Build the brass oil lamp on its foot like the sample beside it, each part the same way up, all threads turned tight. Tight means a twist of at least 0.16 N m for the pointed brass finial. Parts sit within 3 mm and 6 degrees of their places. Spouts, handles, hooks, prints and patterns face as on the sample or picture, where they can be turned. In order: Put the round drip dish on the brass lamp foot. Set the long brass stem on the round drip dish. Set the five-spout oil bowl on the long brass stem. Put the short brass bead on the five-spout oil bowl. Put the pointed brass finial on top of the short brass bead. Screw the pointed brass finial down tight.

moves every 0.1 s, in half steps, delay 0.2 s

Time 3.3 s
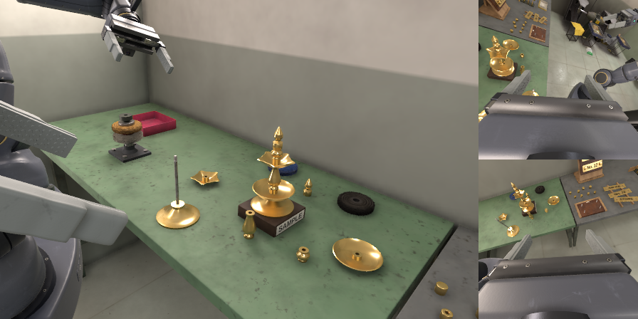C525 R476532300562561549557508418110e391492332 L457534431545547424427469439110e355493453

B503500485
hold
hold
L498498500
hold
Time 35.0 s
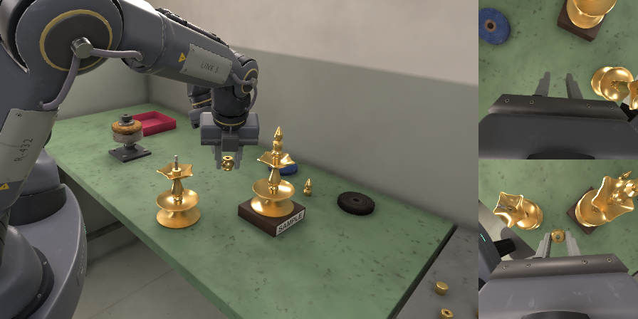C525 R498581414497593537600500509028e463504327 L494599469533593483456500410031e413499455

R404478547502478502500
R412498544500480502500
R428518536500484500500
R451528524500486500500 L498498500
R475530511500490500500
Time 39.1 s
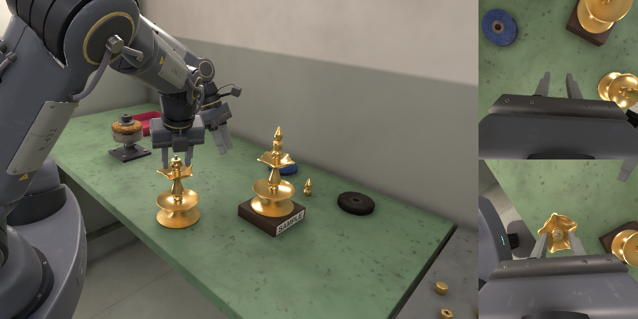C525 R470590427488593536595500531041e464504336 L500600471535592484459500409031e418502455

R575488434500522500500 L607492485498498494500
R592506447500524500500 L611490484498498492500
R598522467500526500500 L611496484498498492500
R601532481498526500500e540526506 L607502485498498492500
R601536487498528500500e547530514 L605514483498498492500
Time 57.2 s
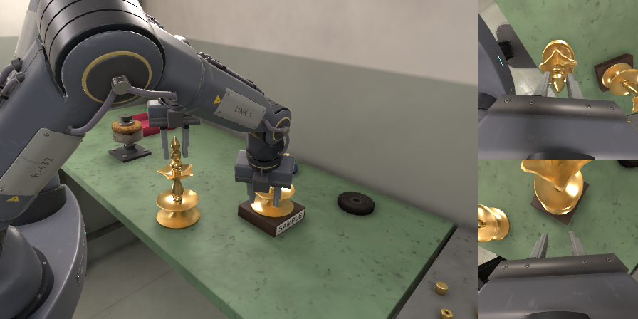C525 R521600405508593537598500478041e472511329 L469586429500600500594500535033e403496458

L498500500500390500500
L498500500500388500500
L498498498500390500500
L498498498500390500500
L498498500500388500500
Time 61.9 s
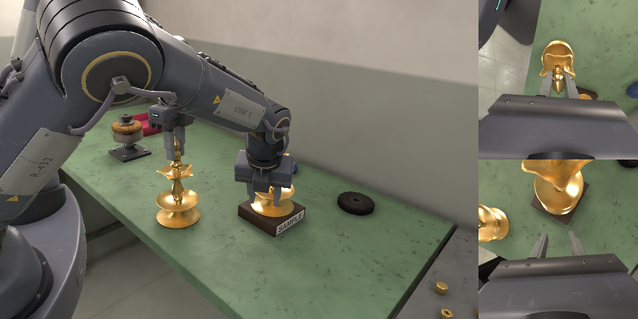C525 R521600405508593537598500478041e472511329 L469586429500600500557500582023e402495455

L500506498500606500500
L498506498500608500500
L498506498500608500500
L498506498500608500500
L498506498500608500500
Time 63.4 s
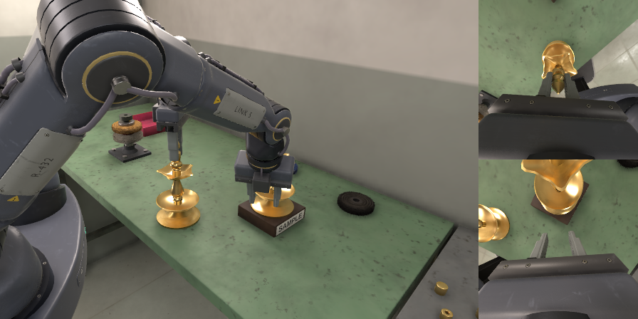C525 R521600405508593537598500478041e472511329 L469586429500600500488500401023e406502468

L498498498500500500510
hold
hold
hold
hold
L498500500
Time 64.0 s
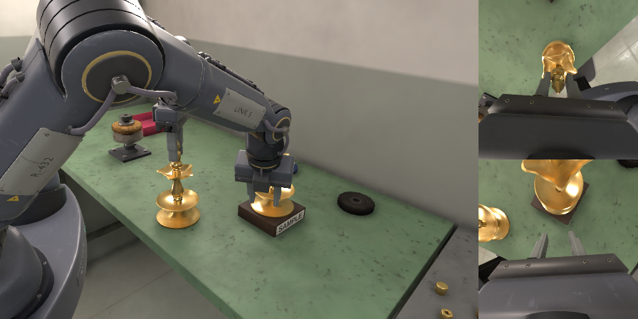C525 R521600405508593537598500478041e472511329 L469586429500600500486500401033e406502468

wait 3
L498498500500454500500
L498498500500408500500
L498498498500390500500
L498500500500390500500
L498500500500390500500
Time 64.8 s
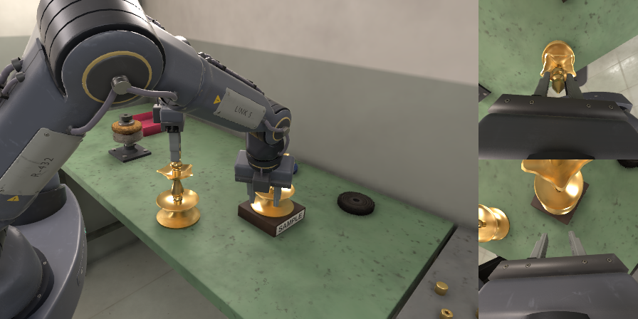C525 R521600405508593537598500478041e472511329 L469586429499600500519500402033e406501466

L498498500500388500500
L498498498500390500500
L498498500502388500500
L498498500500390500500
L498498500500390500500
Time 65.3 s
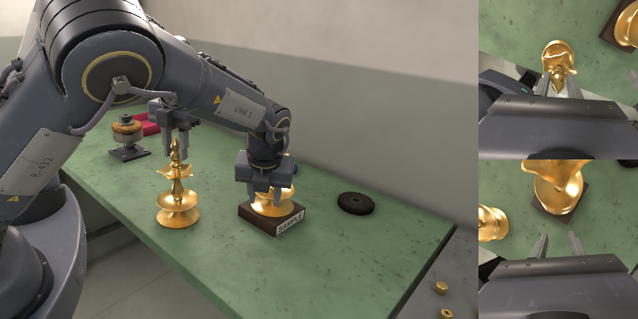C525 R521600405508593537598500478041e472511329 L469586429500600499594500465033e404498461

L498500500500388500500
L498500500500390500500
L498498500500390500500
L498498498500390500500
L498498498500390500500
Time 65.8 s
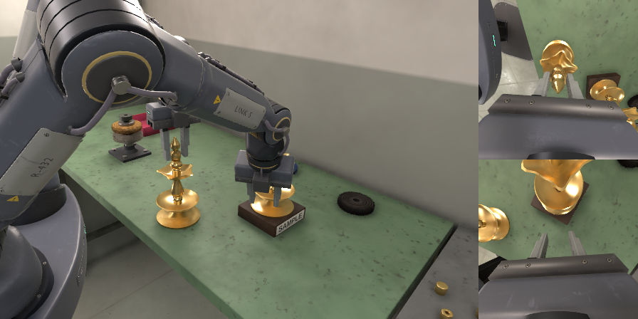C525 R521600405508593537598500478041e472511329 L469586429500600500578500563033e403496456

L498500500500390500500
L498500500500390500500
L498498500500388500500
L498498500500390500500
L498500500500390500500
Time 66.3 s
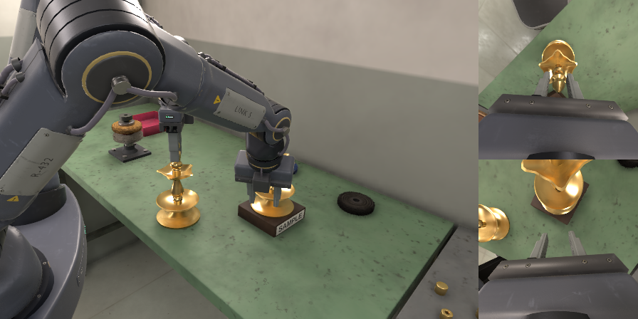C525 R521600405508593537598500478041e472511329 L469586429500600500486500599033e402494451

L498500500500390500500
L498498498500390498500
L498498498500390498500
L496498500500388500500
L496500500500388500500
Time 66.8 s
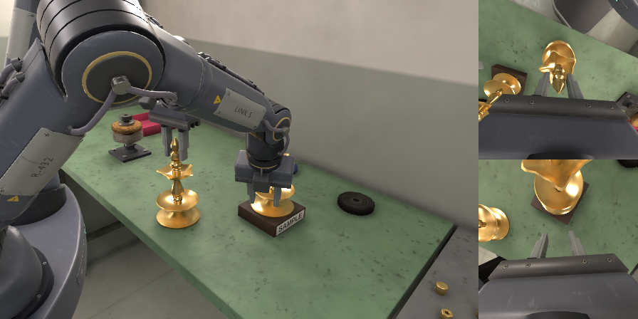C525 R521600405508593537598500478041e472511329 L469586429500600500409500541033e401492447

L498500500500390500500
L498498500500390500500
L498498500500398500500
L498500500500436500500
hold
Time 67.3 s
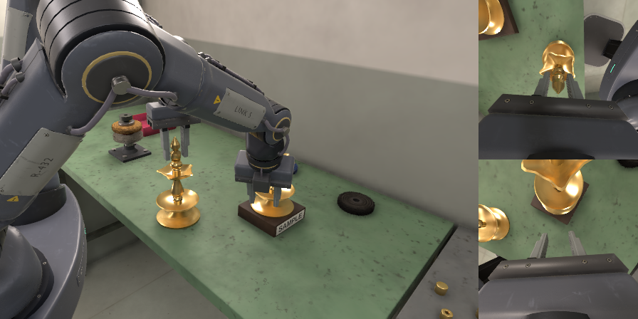C525 R521600405508593537598500478041e472511329 L469586429500600500419500442033e401491441

L498498500
hold
L498498498500500500467
hold
hold
hold
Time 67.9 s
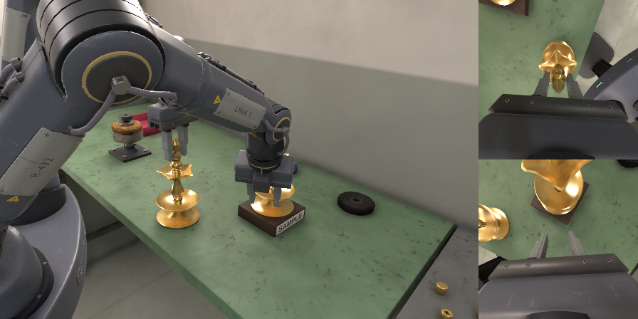C525 R521600405508593537598500478041e472511329 L469586429499600500439500421033e401491439

hold
hold
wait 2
L496508500500516500500
L496514500500536500500
L496516500500566500500
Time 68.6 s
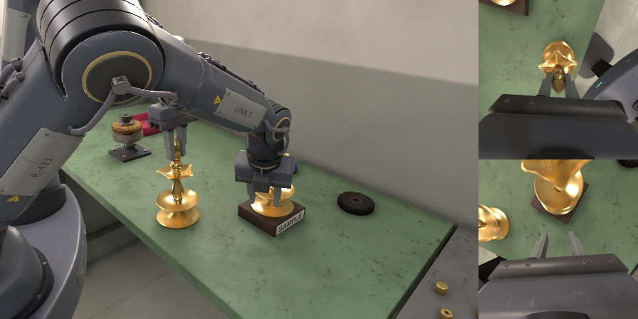C525 R521600405508593537598500478041e472511329 L469586429499600500438500422023e401491439

L496516500500592500500
L498516500500604500500
L498516500500604500500
L498516502500606500500
L498516502500606500500
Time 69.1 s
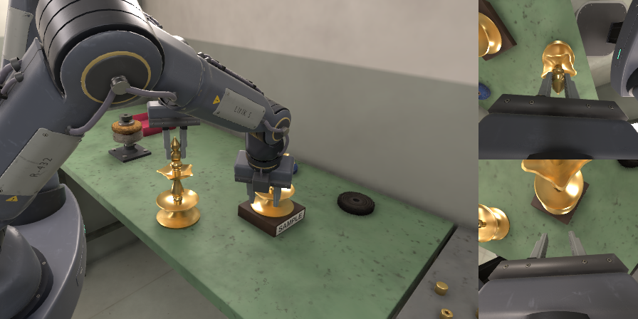C525 R521600405508593537598500478041e472511329 L469586428500600500401500483023e401492443

L498516502500608500500
L498516502500606500500
L500516500500608500500
L500516500500606500500
L500516500500606500500
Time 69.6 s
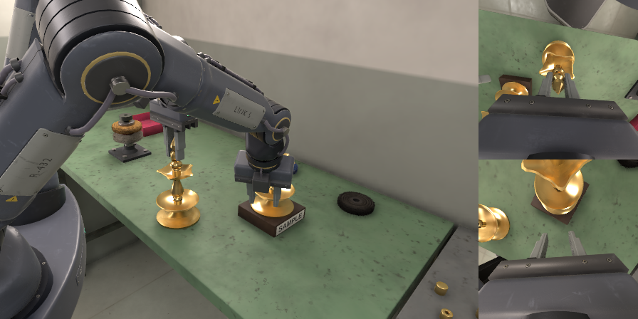C525 R521600405508593537598500478041e472511329 L469586429500600501431500572023e402493448

L500516500500606500500
L500516500500608500500
L500516500500608500500
L500516498500608500500
L500516498500608500500
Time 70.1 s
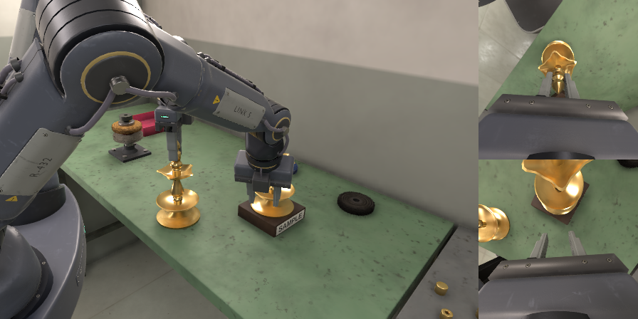C525 R521600405508593537598500478041e472511329 L469586429500600500521500598023e402494453

L500516498500606500500
L500516498500608500500
L500516498500606500500
L500516496500606500500e515516525
L500516496500608500500
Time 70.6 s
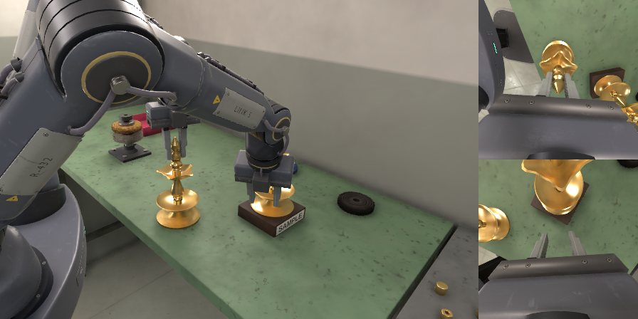C525 R521600405508593537598500478041e472511329 L469586429500600500593500537023e403496458

L498516496500608500500
L498516496500606500500
L498516496500606500500
L498516496500606500500
L496516498500606500500
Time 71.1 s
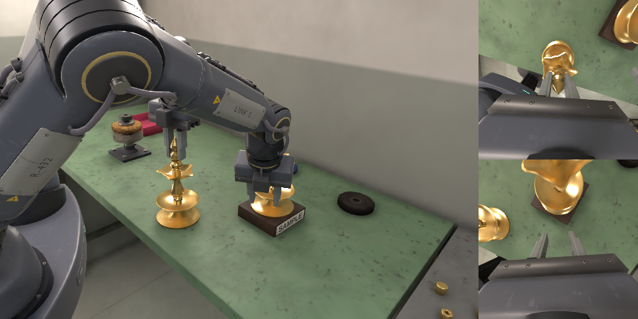C525 R521600405508593537598500478041e472511329 L469586429500600500582500443023e405499463

L496516498500608500500
L496516498500604500500
L496508498500580500500
L496502498500550500500
L496500498500526500500
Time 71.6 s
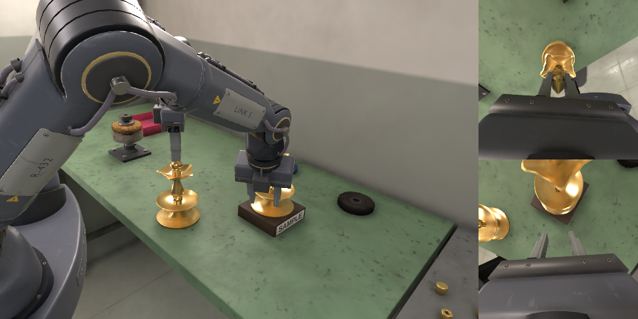C525 R521600405508593537598500478041e472511329 L469586429499600500503500400023e407502468

hold
hold
L496500498500500500510
hold
hold
hold
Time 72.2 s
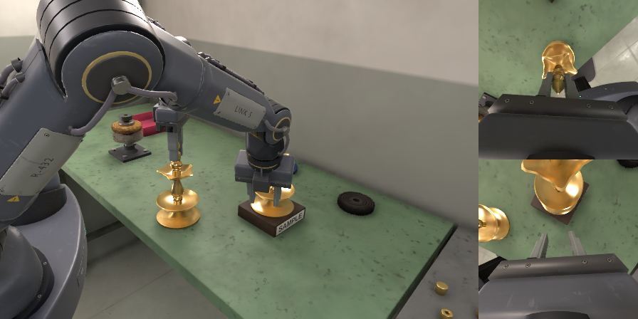C525 R521600405508593537598500478041e472511329 L469586429499600500486500401023e407503470

hold
hold
hold
L498500500500454500500
L498500500500410500500
L498498500500392500500
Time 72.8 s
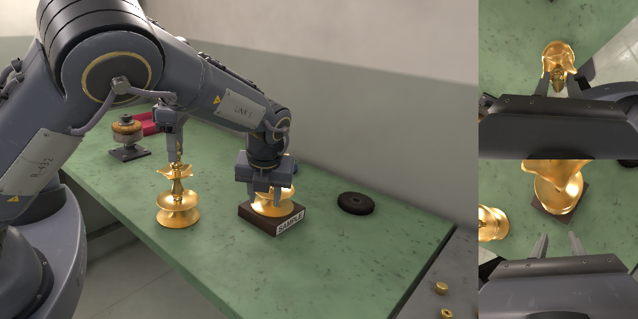C525 R521600405508593537598500478041e472511329 L469587429499600500490500401033e407503470

L498498500500390500500
L498498500500390500500
L498500498502390500500
L498500498502388500500
L498498500500390500500
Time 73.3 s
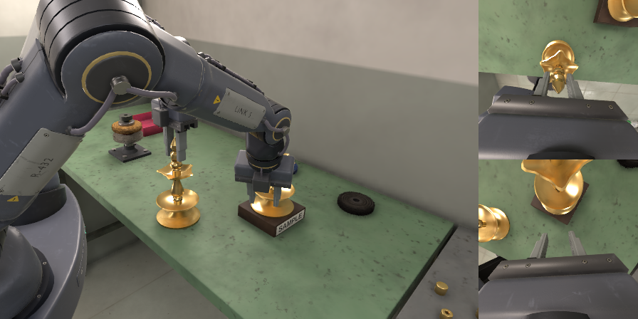C525 R521600405508593537598500478041e472511329 L469586429499600499579500438033e405500464

L498498500500388500500
L498500500500390500500
L498500500500388498500
L498500500500390500500
L498498500500388500500
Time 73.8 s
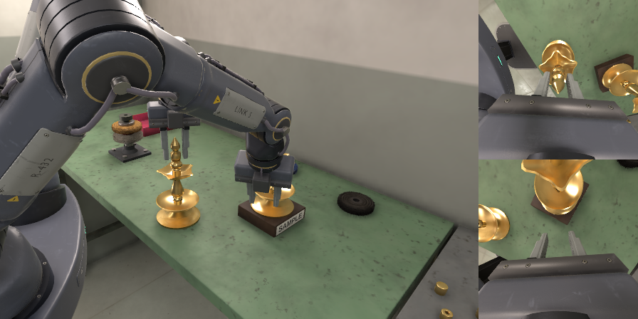C525 R521600405508593537598500478041e472511329 L469587429500600500593500536033e404497459

L500498498500388500500
L498498498500388500500
L498500500500388500500
L498500500500388500500
L498498500500388500500
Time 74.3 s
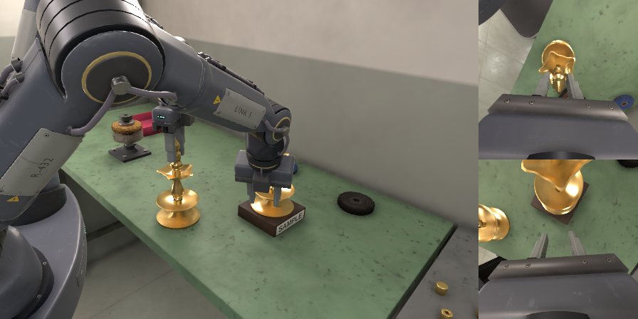C525 R521600405508593537598500478041e472511329 L469587429500600500518500598033e403495454

L498498500500388500500
L498498500500390500500
L498500498500390500500
L498500500500390498500
L498498500500388498500
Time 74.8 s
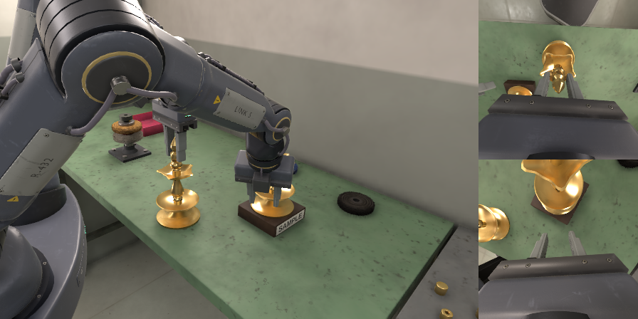C525 R521600405508593537598500478041e472511329 L469586429500600500425500566033e402493450

L496498500500390500500
L498500498500390500500
L498500500500388500500
L498498500500390500500
L498498500500396500500
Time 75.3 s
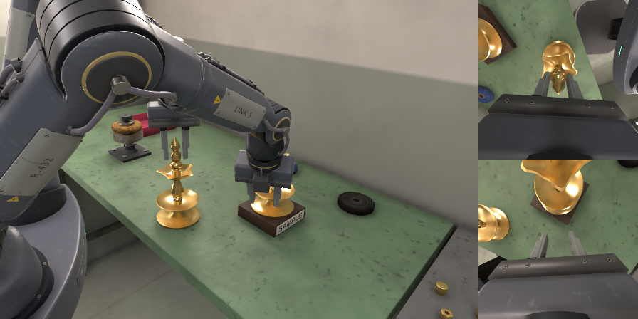C525 R521600405508593537598500478041e472511329 L469587429500600500405500470033e401492444

L498498498500434500500
L498500500500476500500
hold
hold
L496498498500500500467
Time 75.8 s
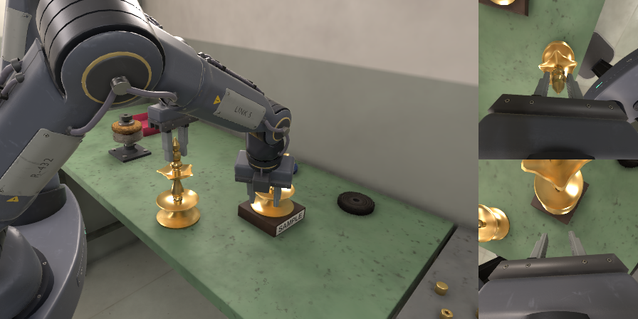C525 R521600405508593537598500478041e472511329 L469587429499600500439500421033e401491440

hold
hold
hold
L498500500
hold
hold
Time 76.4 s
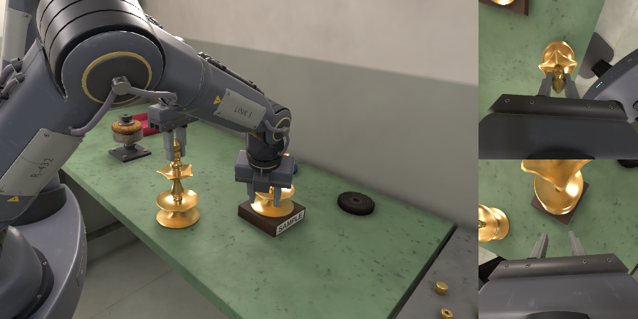C525 R521600405508593537598500478041e472511329 L469586429499600500439500421023e401491440

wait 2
L498508500500516500500
L498514500500536500500
L498516500500568500500
L498516500500596500500
L498516500500612500500
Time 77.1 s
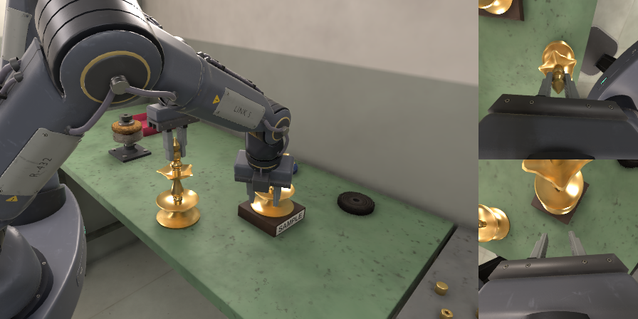C525 R521600405508593537598500478041e472511329 L469587429499600500425500434023e401491441

L498516500500614500500
L498516500500614500500
L498516500500610500500
L498516500500598500500
L498516500500582500500
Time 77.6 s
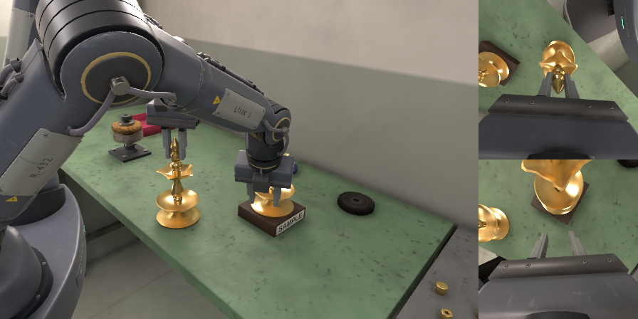C525 R521600405508593537598500478041e472511329 L469587429500600500404500528023e402493446

L500516500500574500500
L500516500500574500500
L500516500500572500500
L500516500500572500500
L500516500500574500500
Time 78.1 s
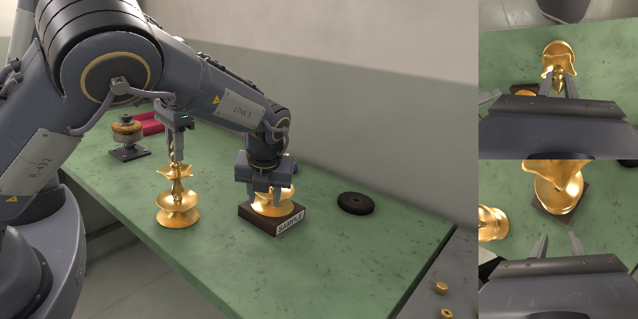C525 R521600405508593537598500478041e472511329 L469587429500600500447500585023e402494450

L500516500500572500500
L500516500500572500500
L500516500500572500500
L500516500500572500500
L500516500500572500500
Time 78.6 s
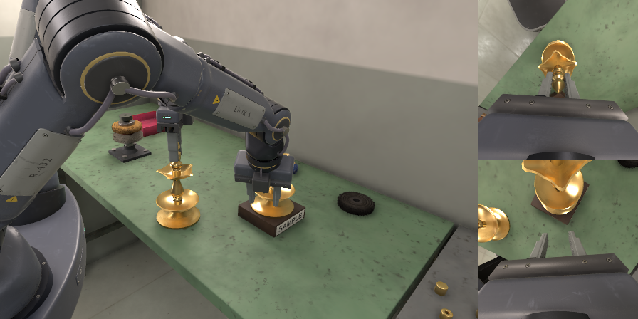C525 R521600405508593537598500478041e472511329 L469587429500600500511500599023e403495453

L500516500500572500500
L500516498500572500500
L500516498500572500500
L500516498500572500500
L500516498500572500500
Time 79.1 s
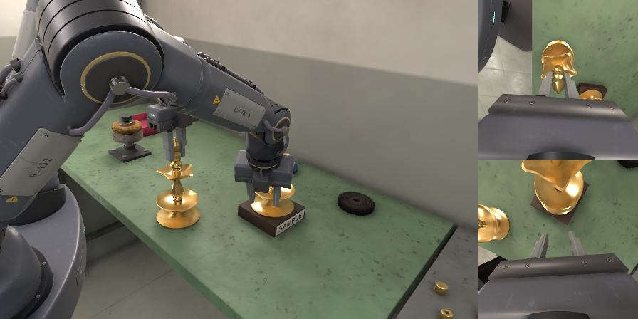C525 R521600405508593537598500478041e472511329 L469587429500600500569500572023e403496457

L500518498500572500500
L498518498500572500500
L498518498500574500500
L498518498500572500500
L498518498500572500500e515514519
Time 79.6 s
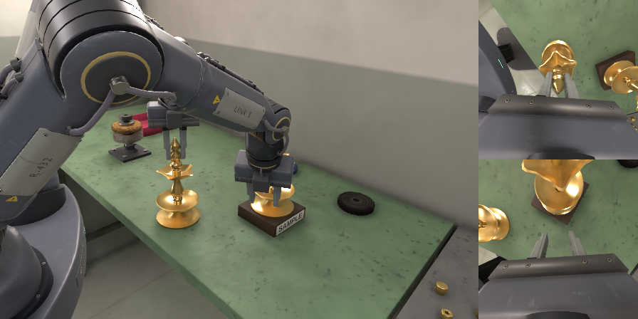C525 R521600405508593537598500478041e472511329 L469587429500600500599500514023e404497460

L498518498500572500500
L498518498500572500500
L498518498500572500500
L498518498500572500500
L498518498500574500500
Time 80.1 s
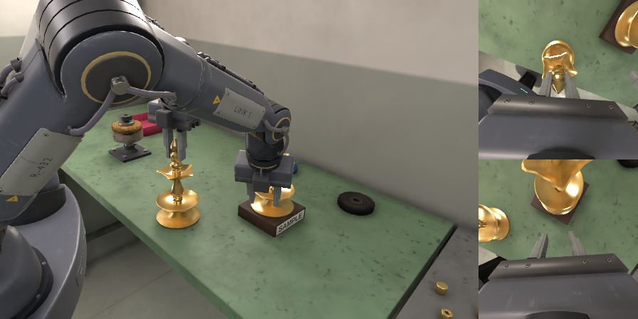C525 R521600405508593537598500478041e472511329 L469587429500600499587500451023e405499464

L498518498500572500500
L498518498500572500500
L498518498500572500500
L498518500500572500500
L498516500500570500500
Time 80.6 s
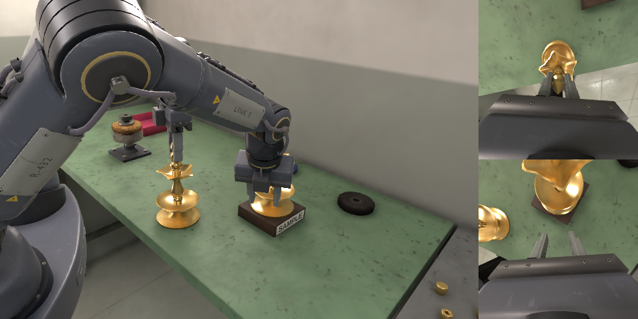C525 R521600405508593537598500478041e472511329 L469587429499600500538500408023e406502467

L498510500500560500500
L498502500500544500500
L498502500500526500500
hold
hold
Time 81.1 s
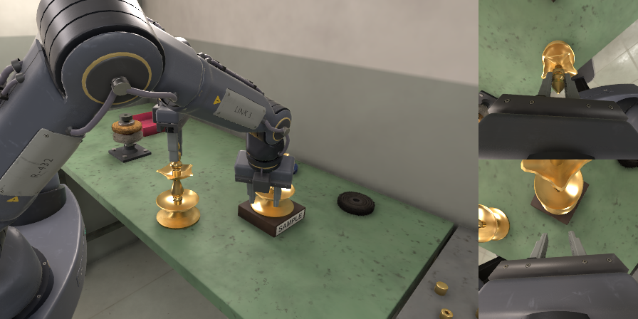C525 R521600405508593537598500478041e472511329 L469587429499600500488500401023e407504470

hold
L498500500500500500510
hold
hold
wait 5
L498500498
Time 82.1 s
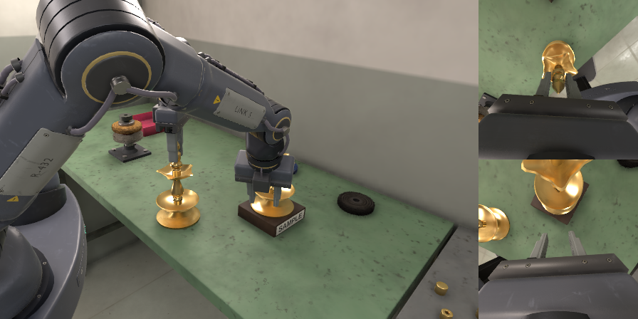C525 R521600405508593537598500478041e472511329 L469587429499600500486500401033e408504470

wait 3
L498500500500454500500
L498500500500408500500
L498498498500392500500
L498498498500390500500
L498498500502388500500
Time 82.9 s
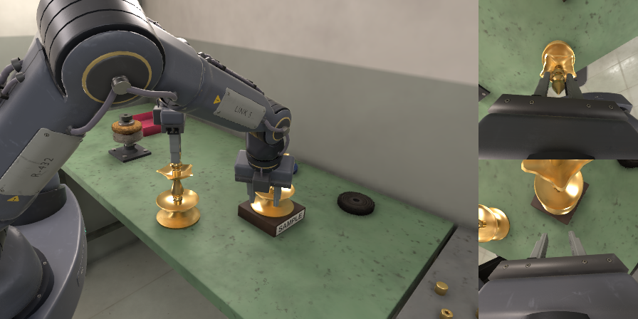C525 R521600405508593537598500478041e472511329 L469587429499600500519500402033e407503469

L498498500502388500500
L498498498500388498500
L498500500500388498500
L498500500500390500500
L498500500500390500500
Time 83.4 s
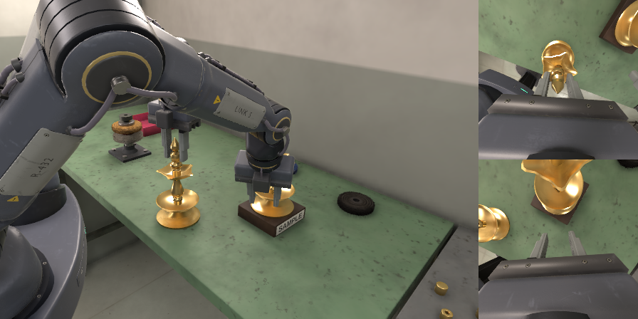C525 R521600405508593537598500478041e472511329 L469587429500600500594500466033e405499463

L498498500500392500500
L498498500500388500500
L498498498500390500500
L498500500500388500500
L498500500500388500500
